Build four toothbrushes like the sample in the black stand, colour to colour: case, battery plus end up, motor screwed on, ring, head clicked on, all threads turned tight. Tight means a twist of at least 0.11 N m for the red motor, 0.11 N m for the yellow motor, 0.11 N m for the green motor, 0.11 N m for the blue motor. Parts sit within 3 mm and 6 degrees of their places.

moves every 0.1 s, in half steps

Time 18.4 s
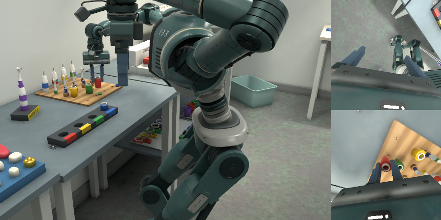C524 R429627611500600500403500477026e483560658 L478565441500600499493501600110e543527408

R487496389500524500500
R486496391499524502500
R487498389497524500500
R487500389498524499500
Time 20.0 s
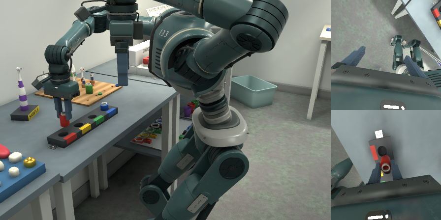C524 R417627517500600500409500541026e436557585 L478565441500600499493501600110e543528408

R496522473
R498516493
hold
hold
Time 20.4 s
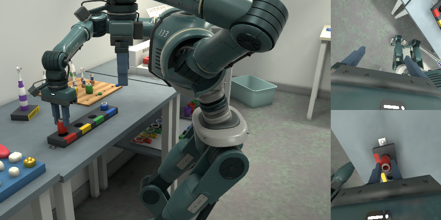C524 R417631511500600500410500544026e436559581 L478565441500600499493501600110e543528408

hold
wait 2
R499508502
R499516502
R499518502
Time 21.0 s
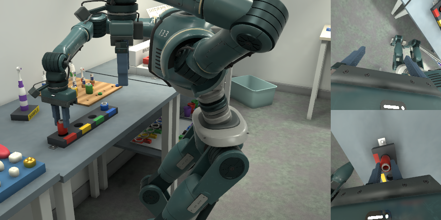C524 R416632511500600500410500544026e436560581 L478565441500600499493500600110e543528408

R500516500
R500522500
R500526500
R500520500
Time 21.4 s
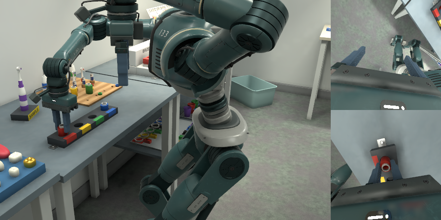C524 R417637511500600500410500544026e436562580 L478565441500600499493500600110e543528408

R500512500
hold
hold
R500502500500500500510
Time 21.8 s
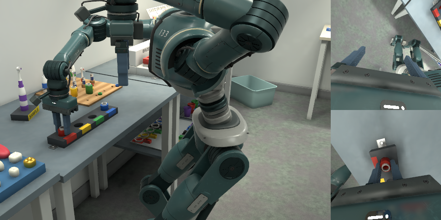C524 R417638511500600500410500544026e436563580 L478565441500600499493501600110e543528408

hold
hold
hold
R500496500
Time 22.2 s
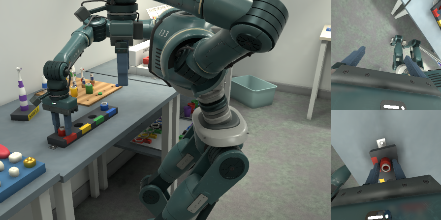C524 R417638511500600500410500544036e436563580 L478565441500600499493500600110e543528408

R499478502
R499460504
R498454522500498500500
R495458545500496500500
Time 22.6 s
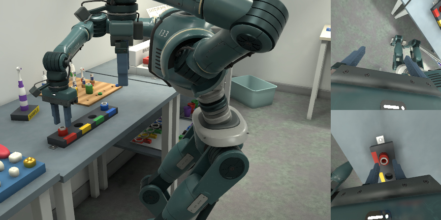C524 R416630514500600500410500543036e436559583 L478565441500600500493500600110e543528408

R488468572500494500500
R486478594500492500500
R484486605500492500500
R484492605500490500497
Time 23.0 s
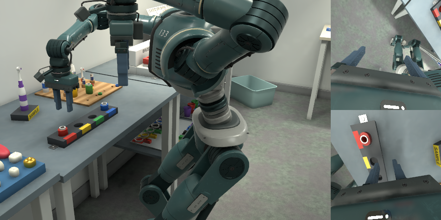C524 R413626534500600500407500538036e437556601 L478565441500600500493500600110e543528408

R484496605501488498500e523492586
R484498605501488498500e528490582
R484498605500488500500
R484498605500488500500
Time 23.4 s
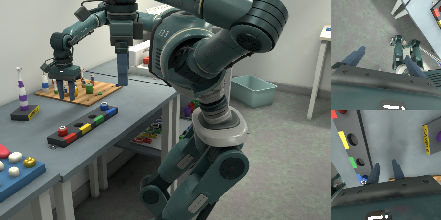C524 R410625554500600500405500530033e443554619 L478565441500600500493500600110e543528408

R484500605501488498500
R482500604501488498500
R482500604502490501500
R484502605502490501500
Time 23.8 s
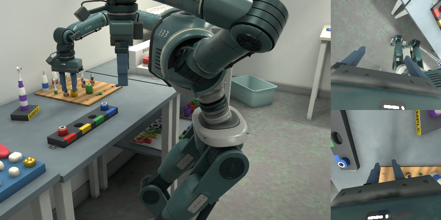C524 R407625579500600500402500521033e452556634 L478565441500600500493500600110e543528408

R486502607500490500500
R485504604501490498500e543504545
R486504600501492498500e538500536
R487506590500492500500
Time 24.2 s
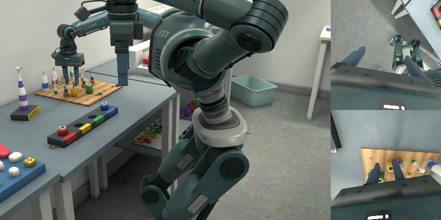C524 R404626601501600499401501514033e462557644 L478565441500600500493500600110e543528408

R491514562
R496520530502498501500
R497514510
R499506502
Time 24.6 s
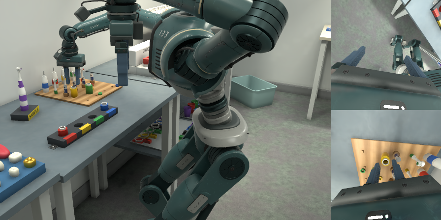C524 R403629608500600500401500512033e465559647 L478565441500600500493500600110e543528408

hold
hold
R501518498
R503536500
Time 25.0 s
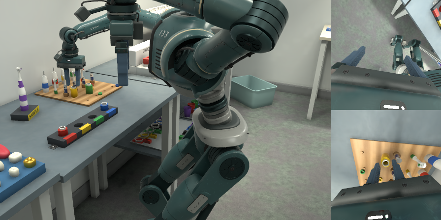C524 R403632607500600500401500512033e464559647 L478565441500600499493500600110e543528408

R502538501
R500530500
R500516500
hold
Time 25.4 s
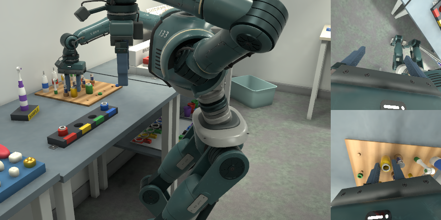C524 R403637607500600500401500512033e464562647 L478565441500600499493501600110e543528408

hold
R500500500500500500488
hold
hold
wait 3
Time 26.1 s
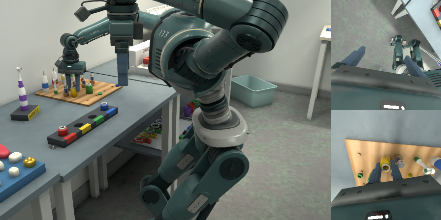C524 R403637607500600500401500512026e464562647 L478565441500600499493501600110e543528408

R503482490
R509464474500502500500
R515458443500506500500
R522466415500510500500
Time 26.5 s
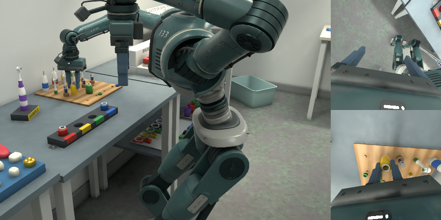C524 R404632604500600500401500514026e463560646 L478565441500600499493501600110e543528408

R528476402500512500500e468482469
R529482397500512500500e465482464
R529488397498512499500e460484454
R530494396498514499500
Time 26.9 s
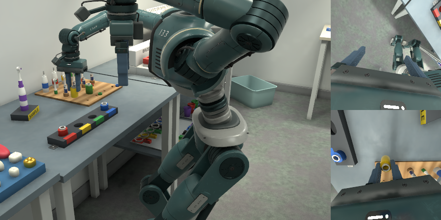C524 R411627580500600500403500523026e455556638 L478565441500600499493501600110e543528408

R530494396500514500500
R532496397500514500500
R532498397498514499500
R530500396498514499500
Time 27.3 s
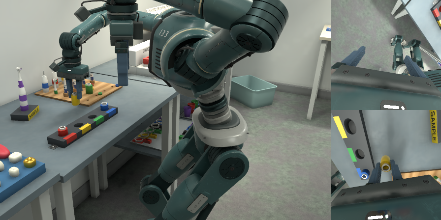C524 R418626558500600500406500533026e446555625 L478565441500600499493501600110e543528408

R529500397500514500500e465490423
R531500399500512500500
R528504405499510502500
R524510416499508502500
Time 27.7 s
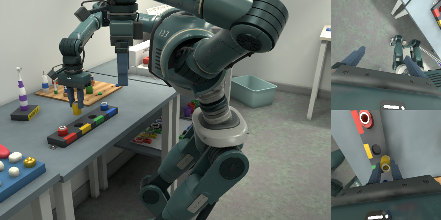C524 R423626538500600501409500541026e439554607 L478565441500600499493501600110e543528408

R514518447
R506524477498502499500
R502518494
hold
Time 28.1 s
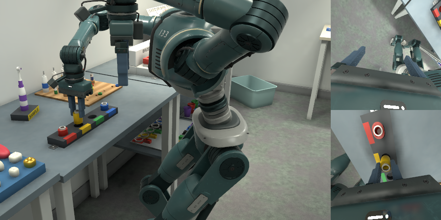C524 R426631529501600500410500544026e437557600 L478565441500600499493501600110e543528408

hold
R499506502
R499514502
R500516500
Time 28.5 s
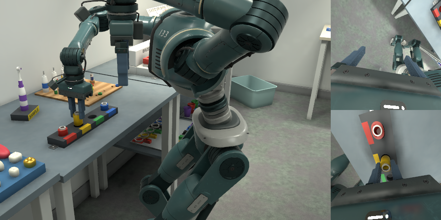C524 R426632529501600500410500544026e437557600 L478565441500600499493501600110e543528408

R500516500
R500522500
R500526500
R500520500
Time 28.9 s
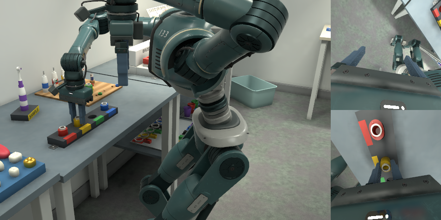C524 R426637529501600500410500544026e437560599 L478565441500600499493500600110e543528408

R500510500
R500504500
hold
hold
R500500500500500500510
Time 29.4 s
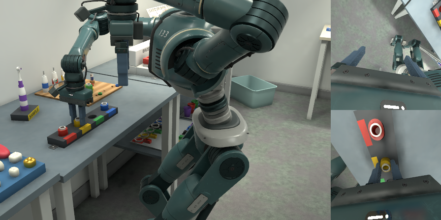C524 R426638529500600500410500544026e436561599 L478565441500600499493500600110e543528408

hold
hold
hold
R500488500
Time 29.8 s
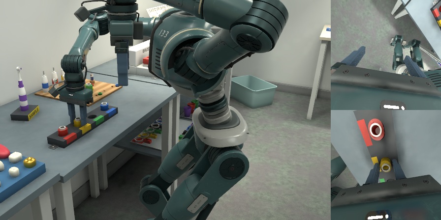C524 R426638529501600500410500544036e436561599 L478565441500600499493500600110e543528408

R500468500
R497454513500506500500
R495454537500514500500
R494462565500526500500e518472561
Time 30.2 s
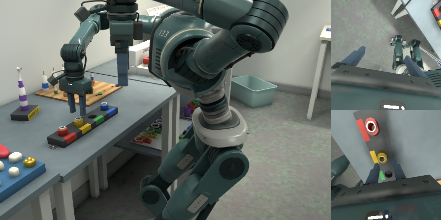C524 R425629534500600500413500550036e438556604 L478565441500600500493500600110e543528408

R492474589500538500500e527476578
R491486603500548500500e535484587
R489492609501552498500
R489494609501556498504
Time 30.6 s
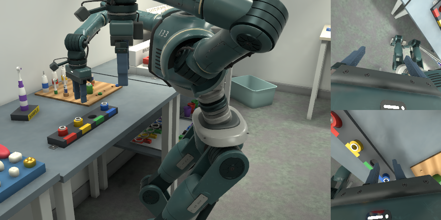C524 R423626553500600500433500574036e445553622 L478565441500600500493500600110e543528408

R489496609500560500500
R490498608500562500500
R490500608501562498500
R490500608501560498500
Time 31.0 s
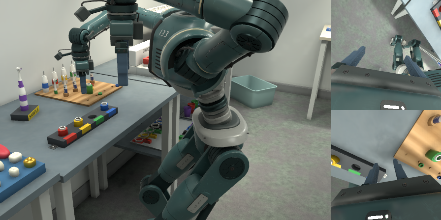C524 R421625576501600499473501596040e458554640 L478565441500600500493500600110e543528408

R489500609502560501500e563506559
R489502609502558501500e561504549
R488502606501554498500
R490504605501548498500
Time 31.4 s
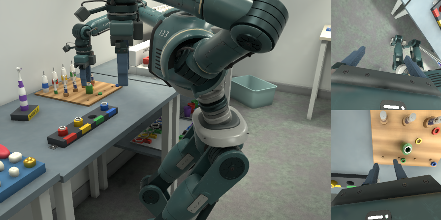C524 R419626602501600499520501598040e471556651 L478565441500600500493500600110e543528408

R489506602500542500500
R493512582500530500500
R497518549502516501500
R499518520503506500500
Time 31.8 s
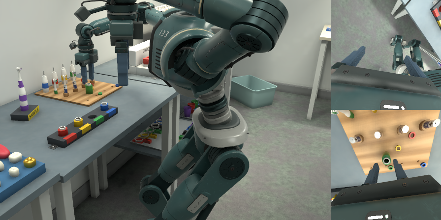C524 R418628617500600499538500592040e480559657 L478565441500600500493500600110e543528408

hold
R500502500500500500500
hold
hold
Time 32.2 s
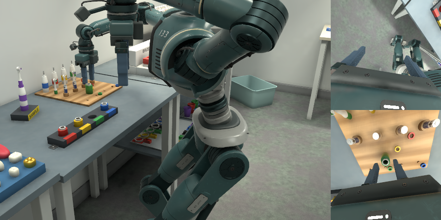C524 R418629617500600500539500592040e480560657 L478565441500600499493500600110e543528408

R498518499500502500500
R498536499500504500500
R500540500
R500530500
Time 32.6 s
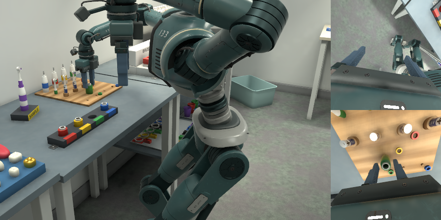C524 R418635617501600500540500592040e478561656 L478565441500600499493501600110e543528408

R500516500
hold
hold
R500498500500500500481
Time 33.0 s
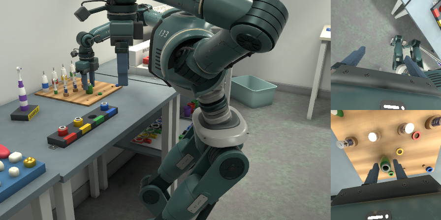C524 R418637617501600500540500592040e478562656 L478565441500600499493501600110e543528408

hold
hold
hold
hold
hold
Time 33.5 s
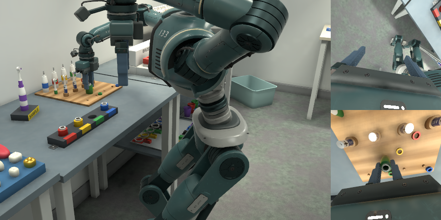C524 R418637617501600500540500592026e478561656 L478565441500600499493501600110e543528408

R502480488500494500500
R507462472500486500500
R514458442500468500500e485480490
R521466414500450500500e470474480
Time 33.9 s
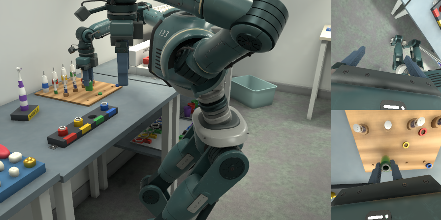C524 R419631611500600499529500596026e477559655 L478565441500600499493501600110e543528408

R525476396500438500500
R526484392500432500500
R526490392500428500500
R526492392500424500500
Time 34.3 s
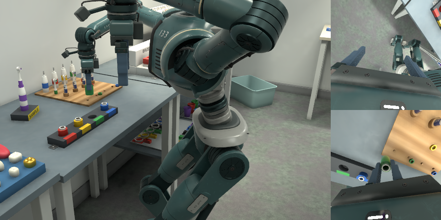C524 R425627585500600500473500596026e466555648 L478565441500600499493501600110e543528408

R527496393498424499500
R527498393498424499500e438486434
R526498392500428500500e438482427
R526500392500434500500
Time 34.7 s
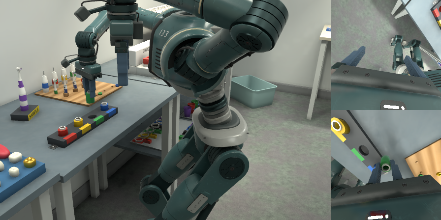C524 R430626565500600501430500572026e452552634 L478565441500600499493501600110e543527408

R525504399498444499500
R521508414498456499500
R514518444499474502500
R506526474499490502500
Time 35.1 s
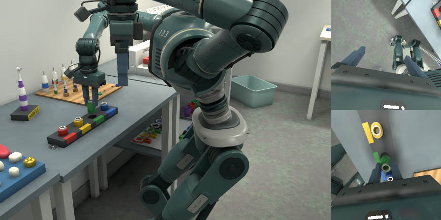C524 R435629547500600501410500544026e443553618 L478565441500600499493501600110e543528408

R501518493
hold
R500500500500500500500
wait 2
R500506503
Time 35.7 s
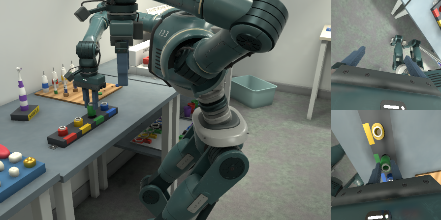C524 R434631546500600500410500544026e442554617 L478565441500600499493500600110e543528408

R502514501
R502516501
R500516500
R500522500
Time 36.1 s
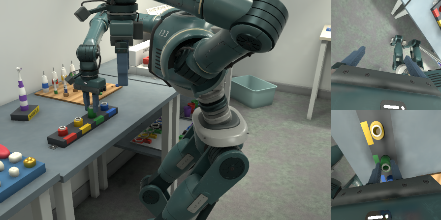C524 R435634546500600500410500544026e442556617 L478565441500600499493500600110e543528408

R500526500
R500520500
R500512500
hold
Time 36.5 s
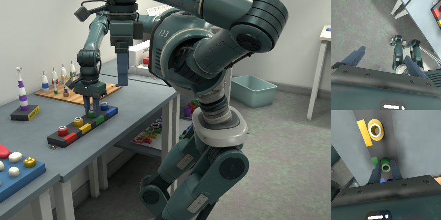C524 R435638547500600500410500544026e442559617 L478565441500600499493500600110e543528408

hold
R500500500500500500510
hold
hold
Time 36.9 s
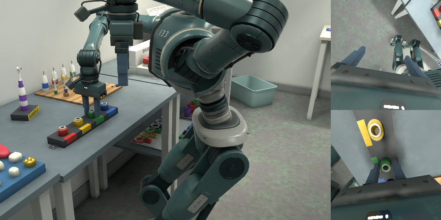C524 R435638547500600500410500544036e442559617 L478565441500600499493500600110e543528408

hold
R500496500
R500478500
R497458503
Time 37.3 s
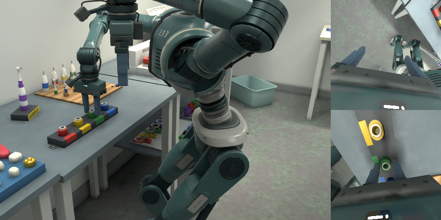C524 R435635547500600500410500544036e442558617 L478565441500600499493500600110e543528408

R486450520e514470521
R474452541e522470536
R458462564
R446476580500500500492
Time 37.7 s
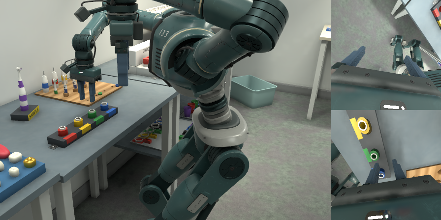C524 R428626557500600500410500544036e447552625 L478565441500600500493500600110e543528408

R442486587
R441492589
R441496589
R441500589
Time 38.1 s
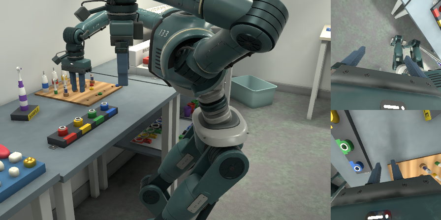C524 R415624576500600500410500544028e454554636 L478565441500600500493500600110e543528408

R439500587
R441500586e518504519
R442502587e513500513
R442504587
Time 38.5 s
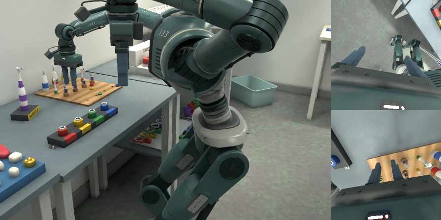C524 R403624595500600500410501544028e459555641 L478565441500600500493500600110e543528408

R446504582
R452508575
R468516549
R483520525
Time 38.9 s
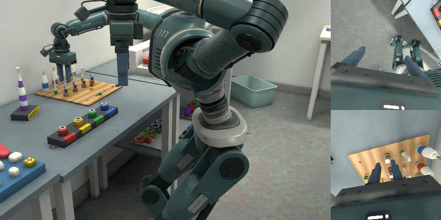C524 R394627608500600500410501544028e459558642 L478565441500600499493501600110e543528408

R494514508
hold
hold
hold
R498510499
